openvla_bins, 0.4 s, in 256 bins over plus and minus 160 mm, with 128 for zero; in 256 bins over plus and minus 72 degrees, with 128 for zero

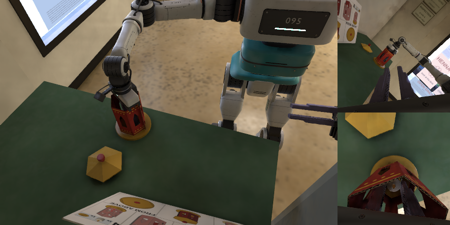R -144 23 900, 7 63 78, -62 -58 52, 35. L 375 -3 691, -97 -13 19, 8 -96 -26, 20. Base. Camera 755, -6 -62 -78

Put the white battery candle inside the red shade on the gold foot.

128 128 128 128 128 128 100 128 128 128 128 128 128 40 128 128 128
